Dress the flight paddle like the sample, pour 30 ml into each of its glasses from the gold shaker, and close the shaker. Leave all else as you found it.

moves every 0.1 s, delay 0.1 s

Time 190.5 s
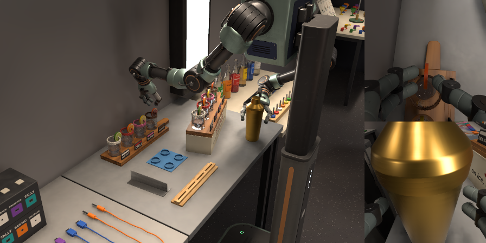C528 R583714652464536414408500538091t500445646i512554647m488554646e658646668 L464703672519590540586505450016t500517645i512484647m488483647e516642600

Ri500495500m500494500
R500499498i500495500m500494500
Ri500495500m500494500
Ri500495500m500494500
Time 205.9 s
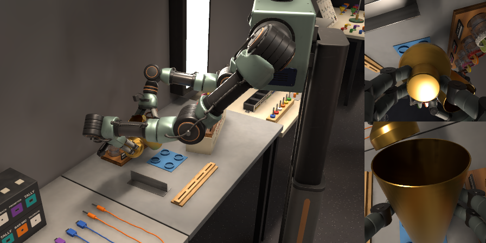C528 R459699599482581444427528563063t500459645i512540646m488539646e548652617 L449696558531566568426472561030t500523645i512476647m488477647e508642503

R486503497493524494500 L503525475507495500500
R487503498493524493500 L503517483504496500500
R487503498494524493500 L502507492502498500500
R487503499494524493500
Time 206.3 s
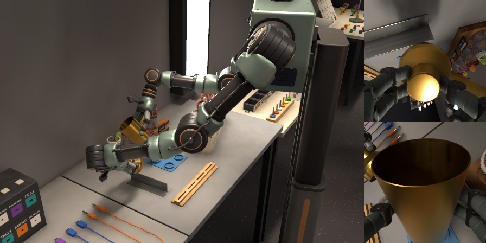C528 R452701598470578444456541580063t500459645i512540646m488539646e548653616 L449706549527560576422467553030t500523645i512476647m488477647e508642497

R486503498494524493500
R487503498494524493500
R488502497494523494500
R489502498495521495500 L502499500
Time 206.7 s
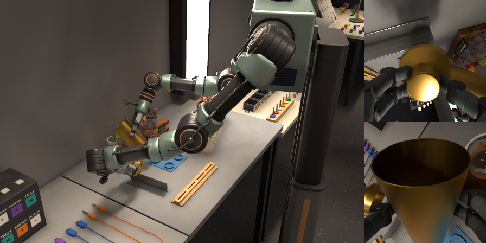C528 R446703598460577450490551586063t500459645i512540646m488539646e548653613 L449706549527559576422467553030t500523645i512476647m488477647e508642497

R491501498495517495500
R493501498495513495500
R495502500495509494500 L502498500
R497503501494506493500
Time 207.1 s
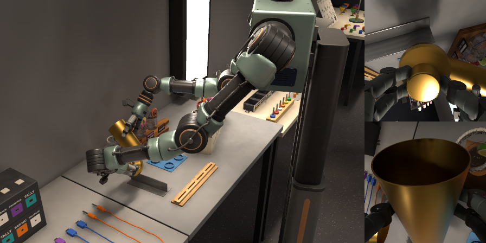C528 R442705597454576454511556582063t500459645i512540646m488539646e547652611 L449707549527559576422467553030t500523645i512476647m488477647e508642497

R499503502493503493500
R500502502493501492500
R501502501493500492500
R501502501494500493500
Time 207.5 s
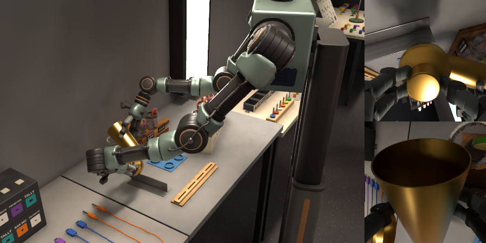C528 R440707597461576449523562575063t500459645i512540646m488539646e541649615 L449706549527559576422467553030t500523645i512476647m488477647e508642497

R501502501494500494500
R501501501495500495500
hold
hold
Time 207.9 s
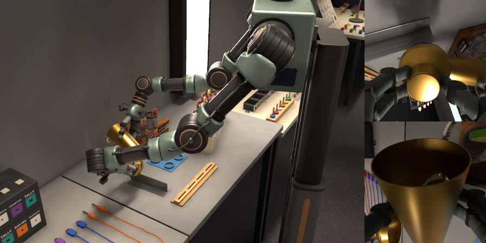C528 R440708597467575443528565570063t500459645i512540646m488539646e537646618 L449706549527559576422467553030t500523645i512476647m488477647e508642497

hold
hold
Rt500545483i500462489
hold
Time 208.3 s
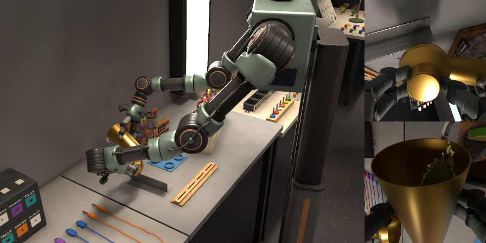C528 R440708597467575443528565570063t500459645i512540646m488540646e537646618 L449706549527559576422467553030t500523645i512476647m488477647e508642497

L501498501
hold
L502498501
hold
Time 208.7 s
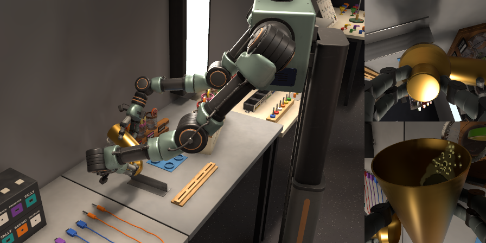C528 R440708597467575443528565570063t500459645i512540646m488540646e537646618 L449706549527559576422467553030t500523645i512476647m488477647e508642497

hold
hold
hold
hold
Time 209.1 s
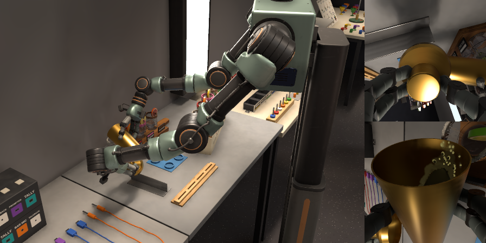C528 R440708597467575443528565570063t500459645i512540646m488540646e537646618 L449706549527559576422467553030t500523645i512476647m488477647e508642497

hold
hold
hold
hold
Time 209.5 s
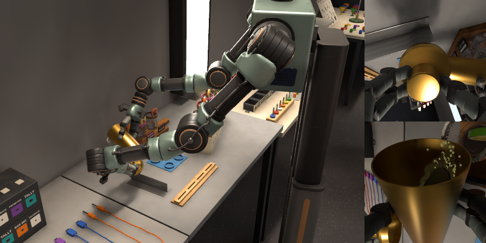C528 R440708597467575443528565570063t500459645i512540646m488540646e537646618 L449706549527559576422467553030t500523645i512476647m488477647e508642497

R502499500499500500500
R501499500498500499500
R501499501
R501499501498500498500
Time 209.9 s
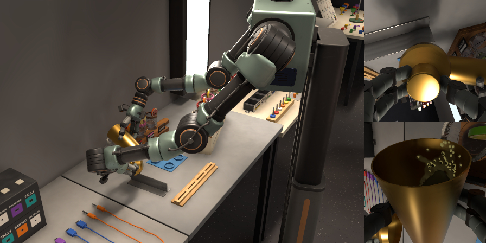C528 R440709597467575442528566570063t500459645i512540646m488540646e536646618 L449706549527559576422467553030t500523645i512476647m488477647e508642497

R502499501497500497500
R501497501497500497500
R501496501497500497500
R501496501497500497500
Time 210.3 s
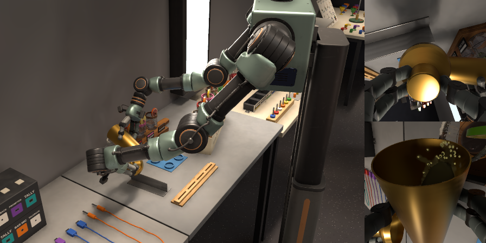C528 R440709598470574440531567567063t500459645i512540646m488540646e533643620 L449706549527559576422467553030t500523645i512476647m488477647e508642497

R501495501497500497500
R501495500498500497500
R501496500498500498500
R501496500498500499500
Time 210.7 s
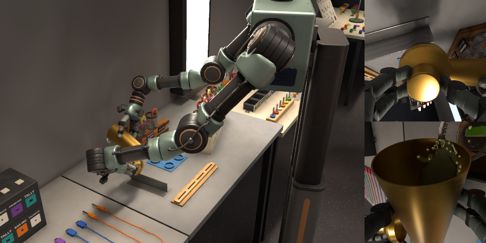C528 R440708598473573437534568565063t500459645i512540646m488540646e531641621 L449706549527559576422467553030t500523645i512476647m488477647e508642497

R502498500499500499500
hold
hold
R502497500
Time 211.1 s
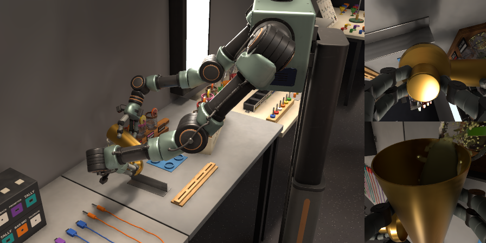C528 R440708598474573436534569564063t500459645i512540646m488540646e530641621 L449706549527559576422467553030t500523645i512476647m488477647e508642497

R502497500499500500500
hold
hold
R502498501500500499500
